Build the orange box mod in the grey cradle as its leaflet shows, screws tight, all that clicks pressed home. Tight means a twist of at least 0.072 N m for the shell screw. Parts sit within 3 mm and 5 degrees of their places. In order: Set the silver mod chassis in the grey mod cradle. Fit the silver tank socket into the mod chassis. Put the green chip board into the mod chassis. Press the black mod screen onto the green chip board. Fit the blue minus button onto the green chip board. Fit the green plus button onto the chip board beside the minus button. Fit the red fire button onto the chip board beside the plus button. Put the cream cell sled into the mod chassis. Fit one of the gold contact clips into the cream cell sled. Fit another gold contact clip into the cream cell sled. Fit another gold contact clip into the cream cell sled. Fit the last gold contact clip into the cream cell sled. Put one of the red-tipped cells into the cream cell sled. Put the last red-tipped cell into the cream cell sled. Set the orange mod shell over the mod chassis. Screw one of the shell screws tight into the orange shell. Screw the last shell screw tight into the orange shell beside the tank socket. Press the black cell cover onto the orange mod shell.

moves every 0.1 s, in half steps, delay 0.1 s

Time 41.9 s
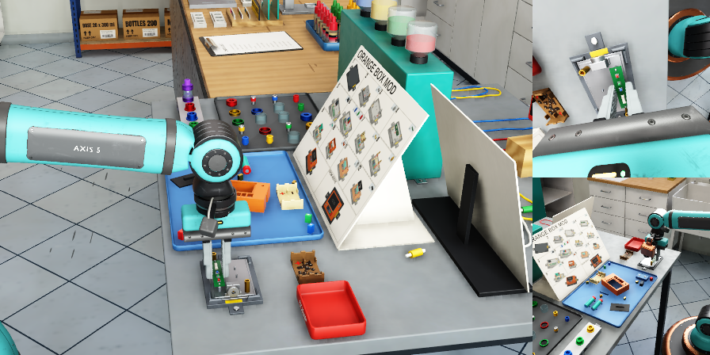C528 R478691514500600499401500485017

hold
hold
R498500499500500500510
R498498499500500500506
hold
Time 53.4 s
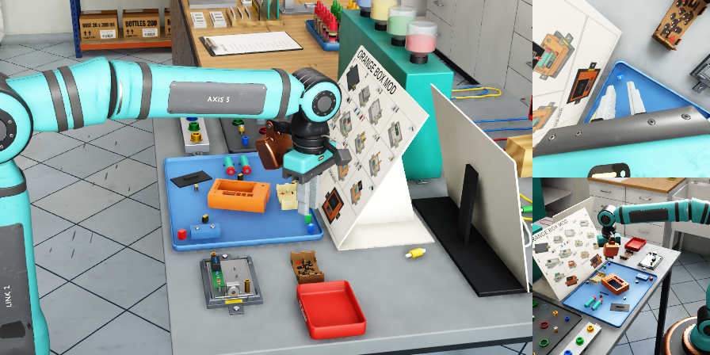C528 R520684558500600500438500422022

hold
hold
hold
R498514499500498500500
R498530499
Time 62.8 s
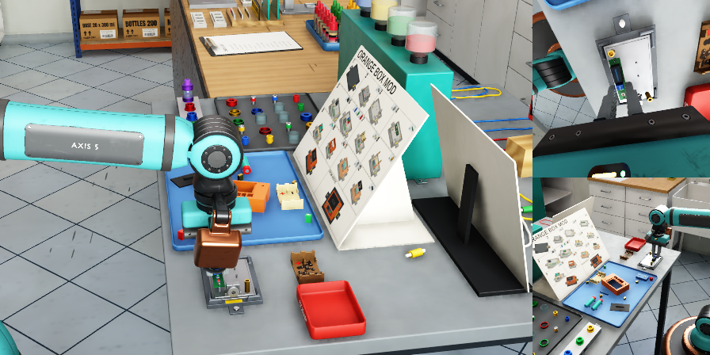C528 R478687511500600500599500514017

R502454507500502500504
R516446522500506500500
R531458542500512500500
R551476565500518500500
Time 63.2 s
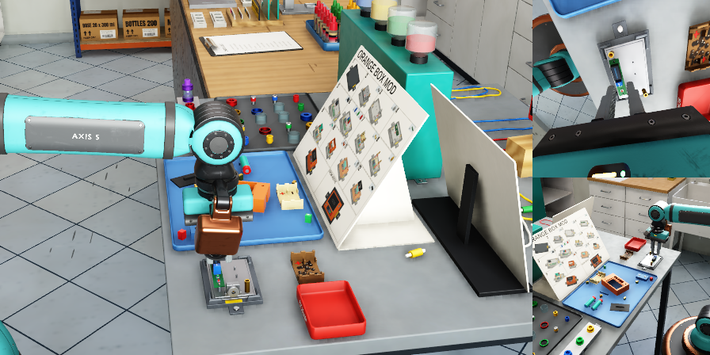C528 R480680514500600500599500512021

R564490585500522500500
R574496597500526500500
R577498603500528500500
R579498604500528500500
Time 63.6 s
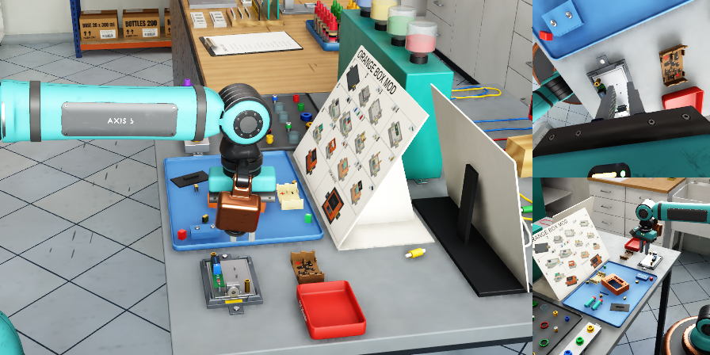C528 R490679527500600499600500500021

R579498604501528498500
R579498604501528498500
R579500604503530500500
R579500601503528500500
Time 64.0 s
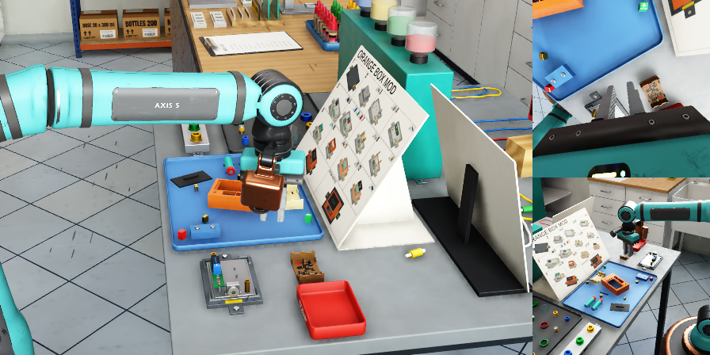C528 R504679544500600499599500483021

R575500596503528500500
R565500583501524498500
R552504570501520498500
R536516548
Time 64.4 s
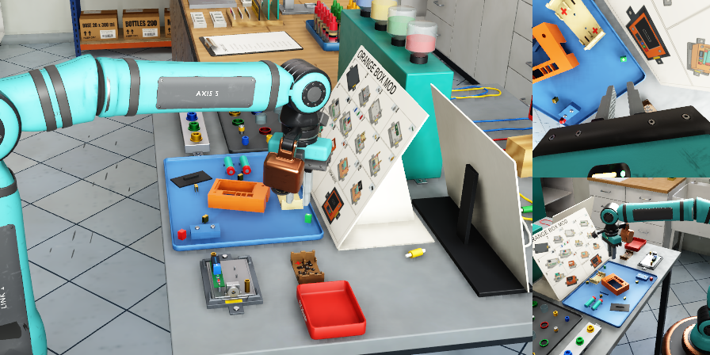C528 R517680561500600499594500467021

R522526530500508500500
R510524513
hold
hold
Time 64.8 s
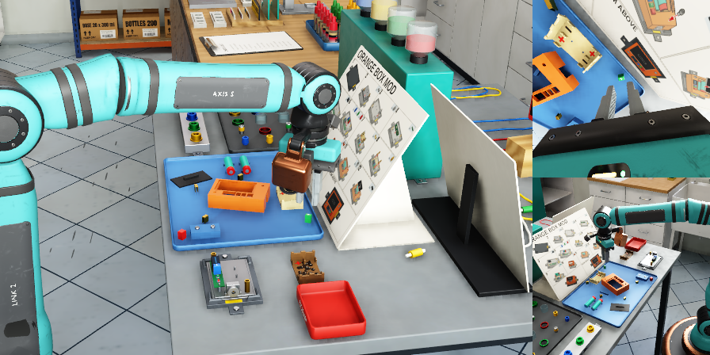C528 R520684566500600499593500464021

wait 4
R500496497
hold
hold
hold
R498512499
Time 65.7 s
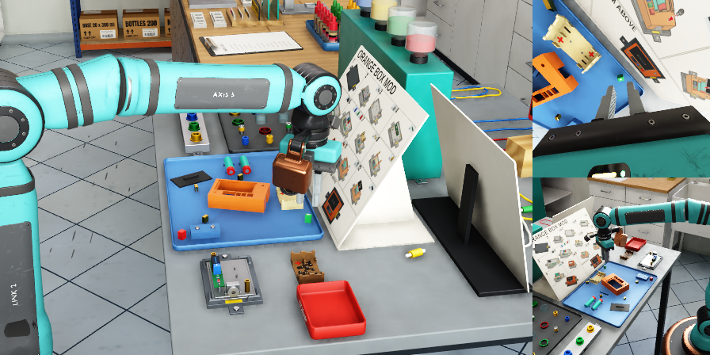C528 R521684565500600499593500463021

R500528497501498498500
R500538497
R500538497
R498530499
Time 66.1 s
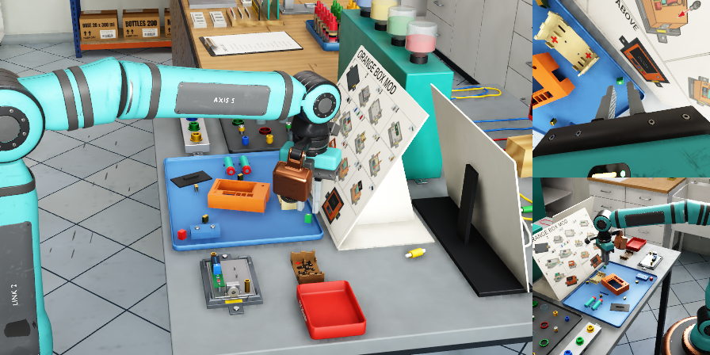C528 R521689565500600500593500464021

R498520499
R498510499
hold
hold
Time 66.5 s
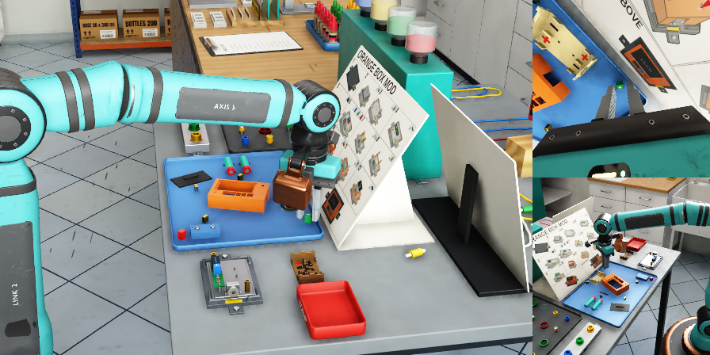C528 R521692565500600500593500464021

R498498499500500500479
hold
hold
hold
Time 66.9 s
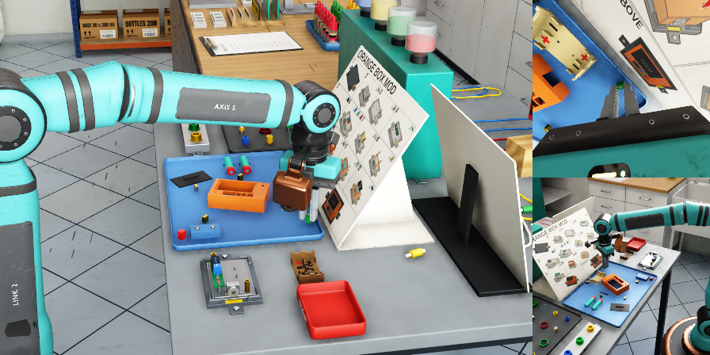C528 R521692565500600500593500464011

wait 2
R498470499
R497442498
R489422489500498500500
R480424474500494500500
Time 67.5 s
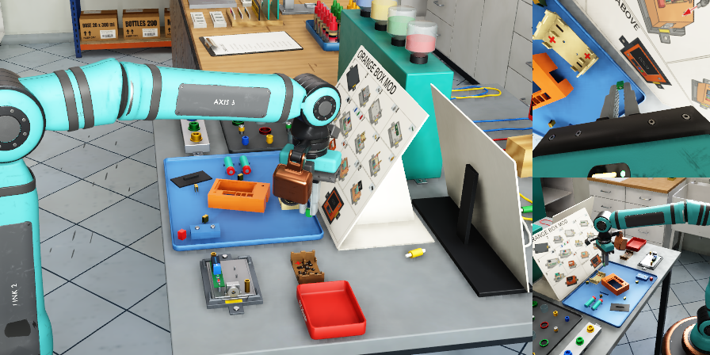C528 R521685565500600500593499464011

R461446449502486501500
R443470426502480501500
R428488407500476500500
R419494395500474500500
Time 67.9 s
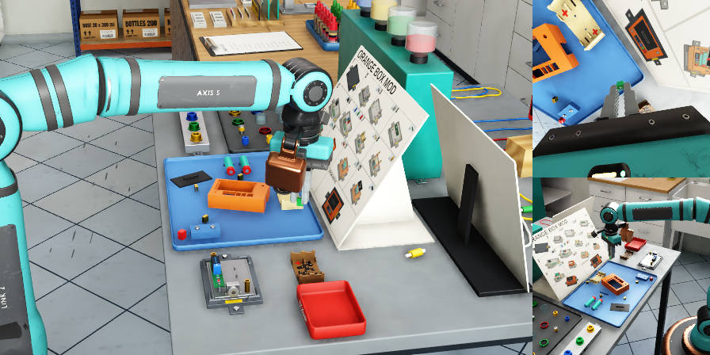C528 R514679557500600501596500472011

R414496388498472499500
R413498387498470499500
R413498387497470500500
R413498387499470502500
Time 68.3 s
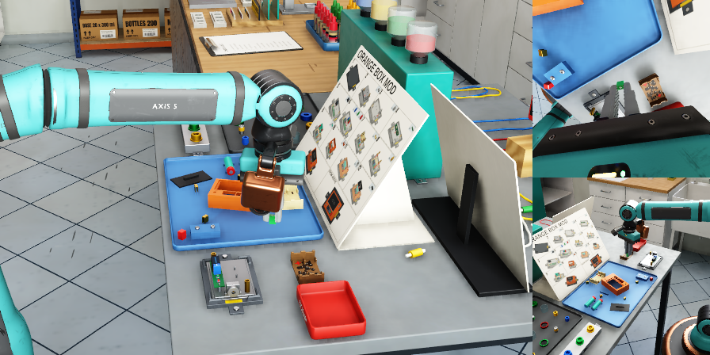C528 R499678536500600501600500490011

R414498388499472502500
R416500390500472500500
R425498401498474499500
R435500417497478500500
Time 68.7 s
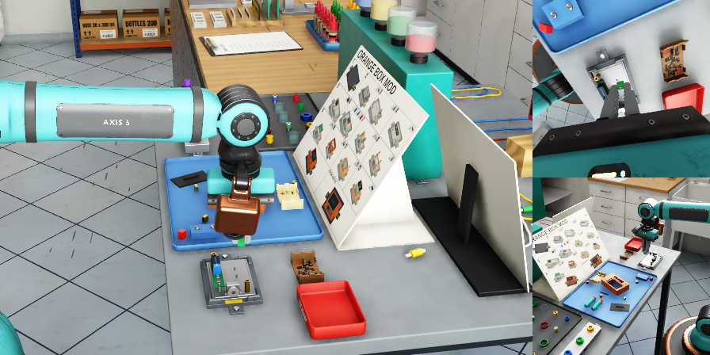C528 R487679520500600501600500505011

R454508439497484500500
R468516460497490500500
R482516478
hold
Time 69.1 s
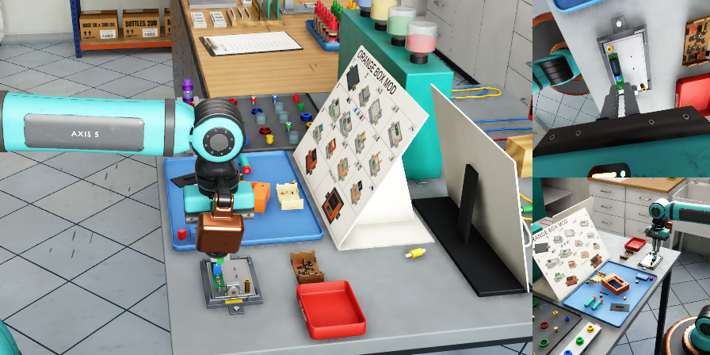C528 R479681510500600500599500514011

hold
hold
R500498500
hold
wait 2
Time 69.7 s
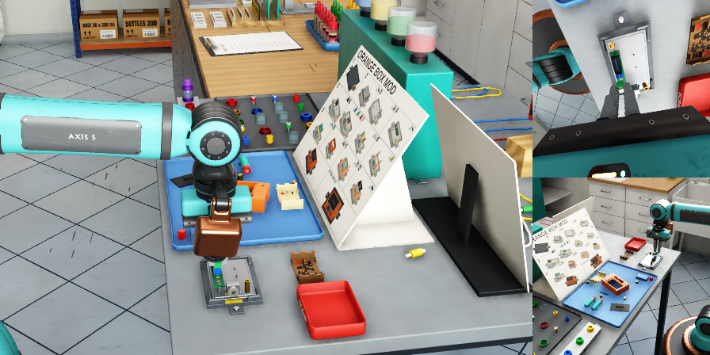C528 R478681509500600500599500514011

R499498502
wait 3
R497500500
R497504500
R497512500
R498522499
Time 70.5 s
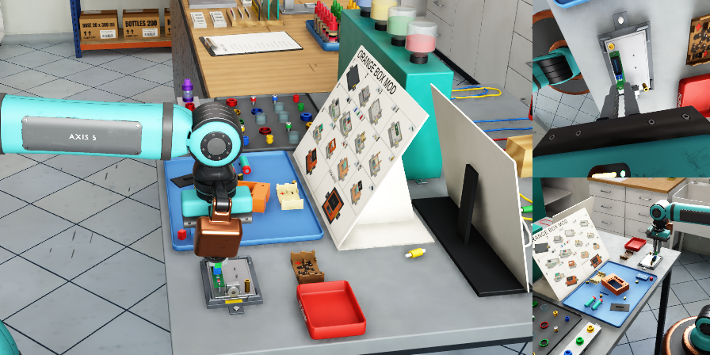C528 R478682510500600500599500514011

R498524499
R498522499
R498514499
hold
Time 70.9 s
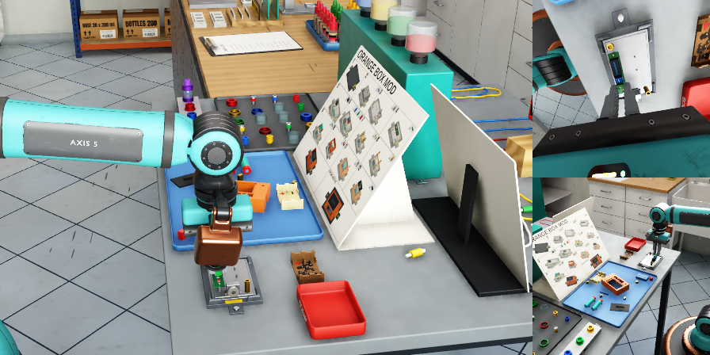C528 R479686509500600500599500514011

hold
R497500500
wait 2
R497504500
R497510500
R497514500
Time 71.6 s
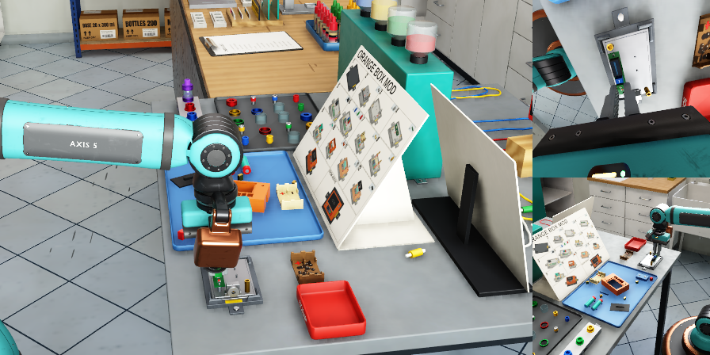C528 R478686509500600500599500514011

R498516499
hold
R498516499
hold
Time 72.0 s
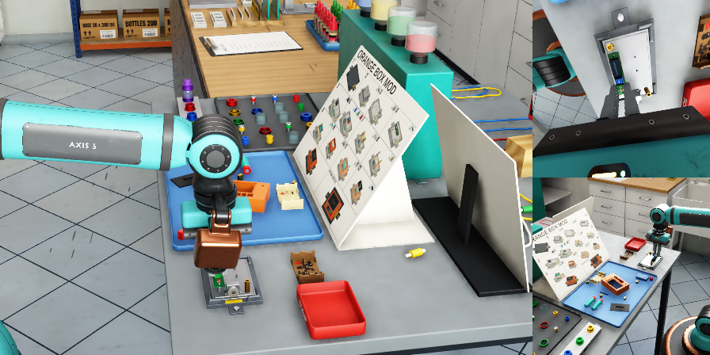C528 R479686509500600500599500514011

hold
R497508500
R497500500
hold
R497500500500500500510
R498500499500500500506
R498498499
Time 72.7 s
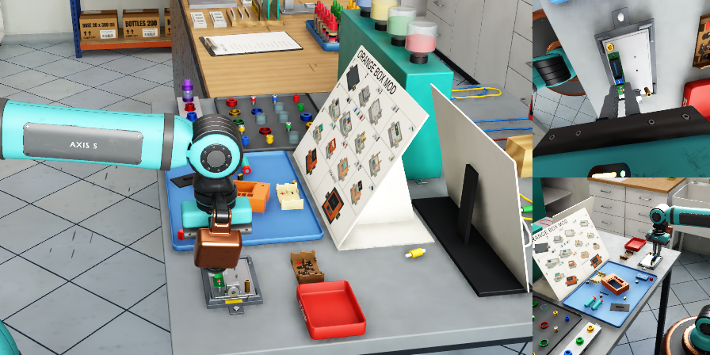C528 R478687509500600500599500514017

hold
hold
hold
hold
R496476505500498500500
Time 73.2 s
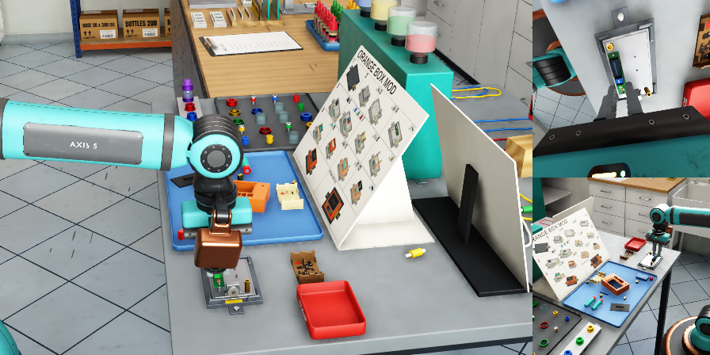C528 R479686509500600500599500514017

R493458512500494500504
R483454532500482500500
R471466554500470500500
R459480579500456500500
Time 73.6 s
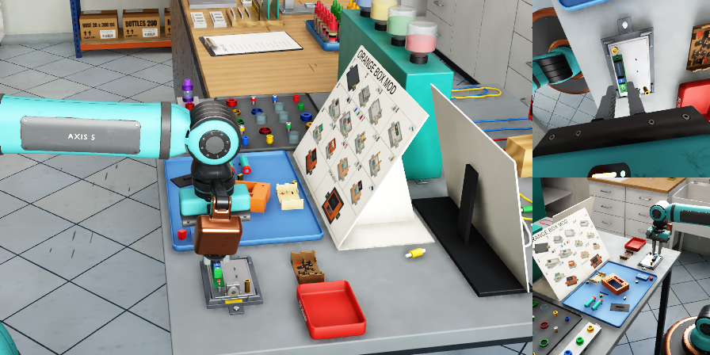C528 R477680514500600499597500522021

R450490601500446500500
R444496611502440501500
R442498617502438501500
R444500616502438501500
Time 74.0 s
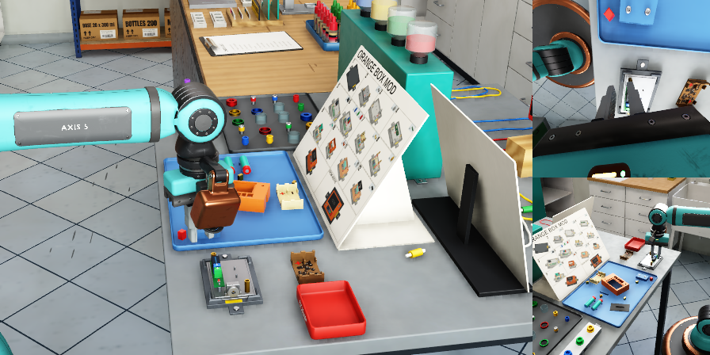C528 R468679531500600499585500552021

R444500611503440500500
R451502599503448500500
R459504579502456501500
R472516556502470501500
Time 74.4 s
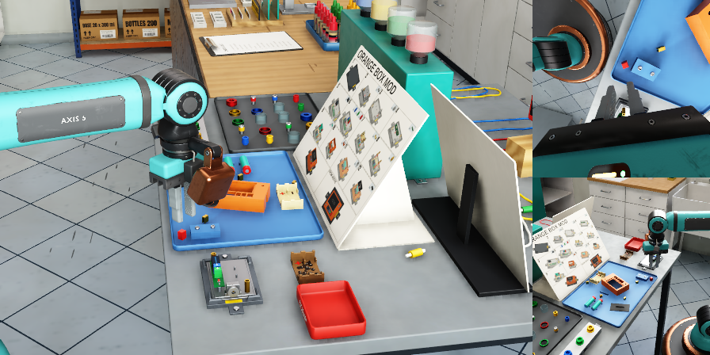C528 R460680548501600499565500576021

R482528537502480501500
R490526520
hold
hold
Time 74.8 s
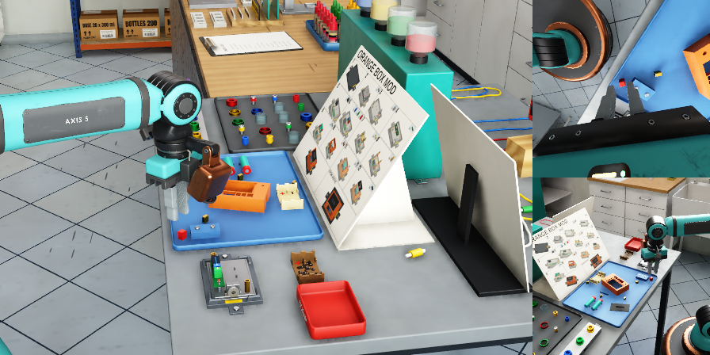C528 R458684553500600499558500581021

hold
hold
R498512499
R497528500500498500500
R497538500
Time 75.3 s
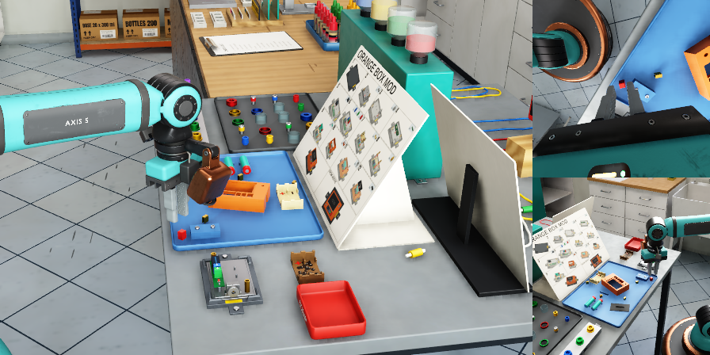C528 R458686553500600500558500582021

R499540502
R498532499
R500522500
hold
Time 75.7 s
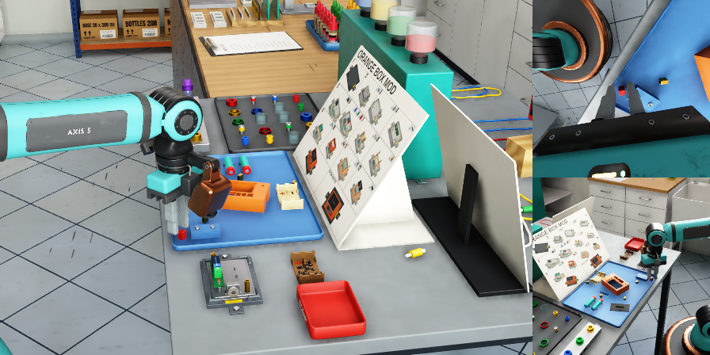C528 R458691553500600500557500582021

hold
R497500500
R497498500500500500479
hold
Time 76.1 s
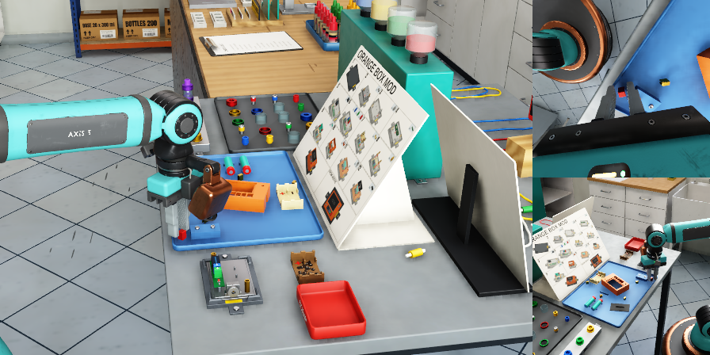C528 R458692553500600500557500582021

R498498499
hold
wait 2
R497470500
R498442499500498500500
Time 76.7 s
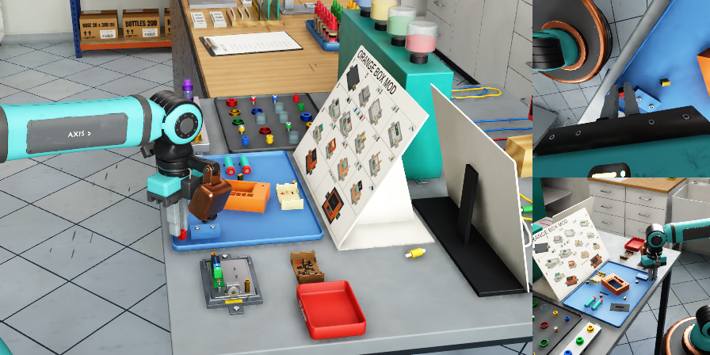C528 R458692553500600500557500582011

R502424491500486500500
R507426481500472500500
R514448465500452500500
R520470455500436500500
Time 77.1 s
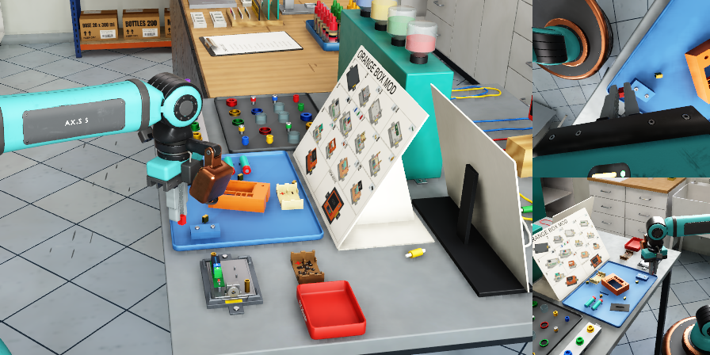C528 R459681551500600500549500587011

R523488447500426500500
R524496443500420500500
R524498443501420498500
R524498443501418498500
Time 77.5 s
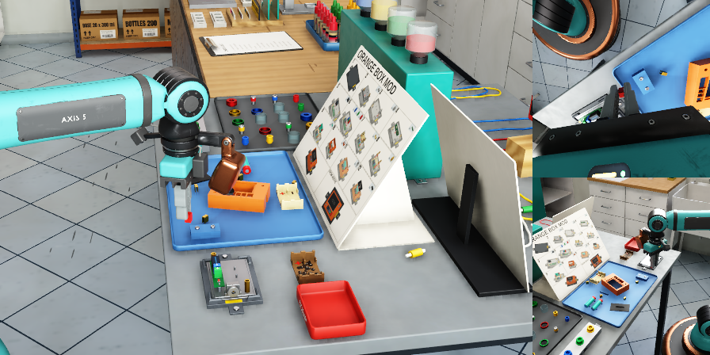C528 R462678543499600500515500599011

R524498443500418497500
R524498443498418499500
R524498443498420499500
R524498443500420500500
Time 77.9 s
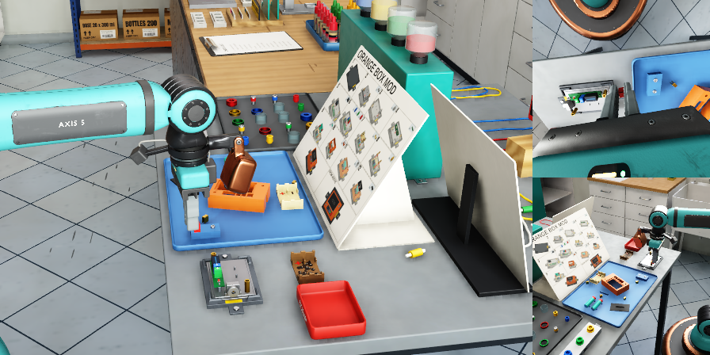C528 R466678534500600501468499595011

R524500443500420500500
R524500443498418499500
R524500443498418499500
R524498443498418499500
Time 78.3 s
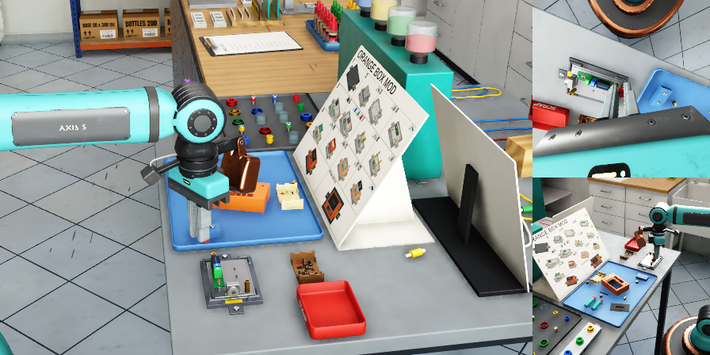C528 R471679523500600500425500566011

R524498443500418500500
R524498443500420500500
R523498444500420500500
R522500446498422499500
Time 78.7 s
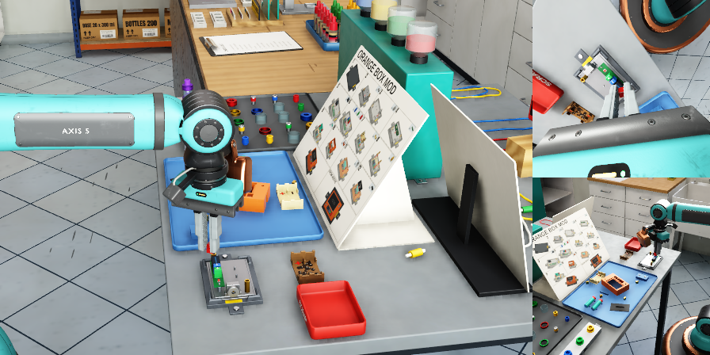C528 R475679515500600501405500530011

R517508455498436499500
R514516465498452499500
R507516481500472500500
hold
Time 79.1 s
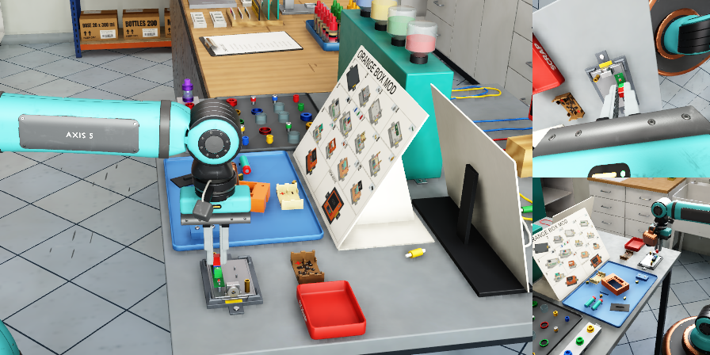C528 R479680506500600500401500489011

hold
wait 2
R498500499
R498502496
R498512496
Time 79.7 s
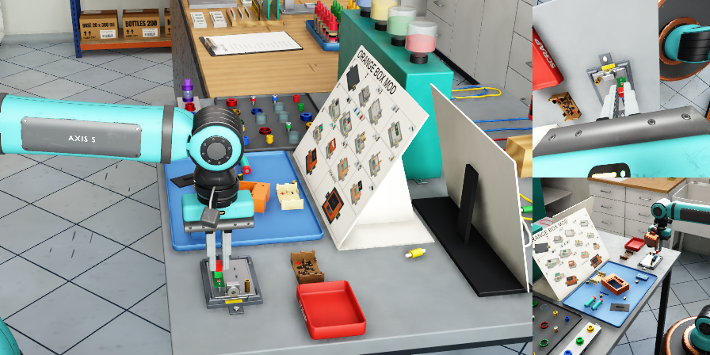C528 R479681506500600500401500486011

R497522498
R497526500
R497522500
R499514502
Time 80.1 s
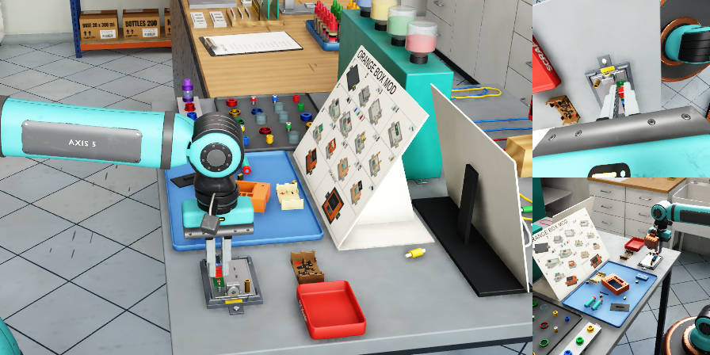C528 R479685505500600500401500486011

hold
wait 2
R498504499
R498508499
R498514499
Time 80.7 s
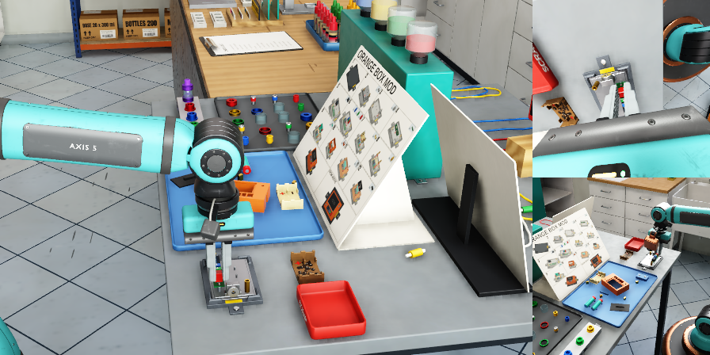C528 R479686505500600501401500486011

R498518499
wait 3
R498508499
R498500499
hold
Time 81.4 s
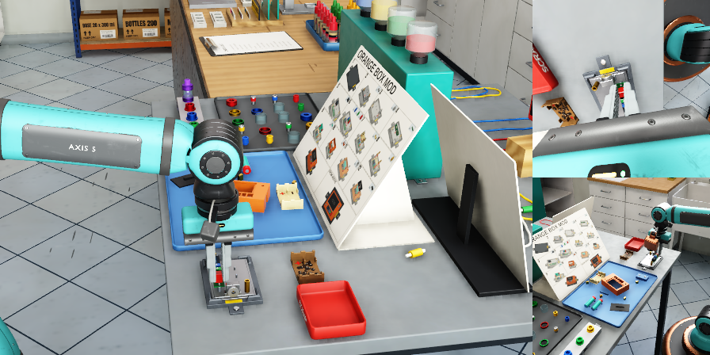C528 R479686505500600501401500486011

R498498499497500500510
R498498499498500499506
hold
hold
